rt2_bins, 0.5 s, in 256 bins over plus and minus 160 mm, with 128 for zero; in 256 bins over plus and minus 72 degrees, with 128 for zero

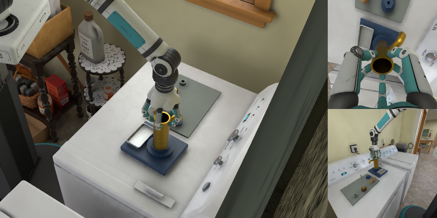R 682 -164 192, -1 0 -100, 51 -86 -1, 49, tips 0 -32 145, 30 -10 145, 19 26 145, -19 27 145, -31 -10 145. Base. Camera 791 -1041 1190, -8 68 -73, 98 17 5

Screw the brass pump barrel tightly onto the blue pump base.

0 128 128 128 127 127 27 200 128 128 128 128 129 128 127 128 128 128 128 128 128 128 128 128 128 128
